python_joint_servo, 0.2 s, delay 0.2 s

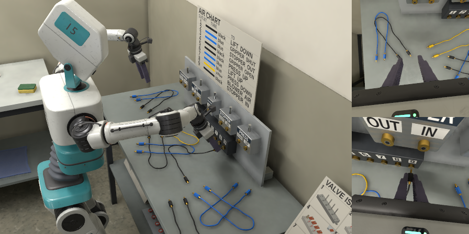R joints 108 29 -123 89 -103 51 67, 638 -170 927, 51 0 -86, 1 -100 0, 14. L joints 139 63 -125 107 -79 83 46, 478 351 1078, 27 4 -96, 14 -99 0, 45. Torso joints 362. Base. Camera -124 -1472 2010, 34 78 -52, 92 -39 1
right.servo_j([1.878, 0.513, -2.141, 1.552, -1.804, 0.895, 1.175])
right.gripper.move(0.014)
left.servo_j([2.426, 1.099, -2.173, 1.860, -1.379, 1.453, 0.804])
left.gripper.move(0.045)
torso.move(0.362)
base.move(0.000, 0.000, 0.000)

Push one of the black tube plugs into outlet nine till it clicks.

right.servo_j([1.873, 0.507, -2.138, 1.538, -1.799, 0.893, 1.166])
right.gripper.move(0.000)
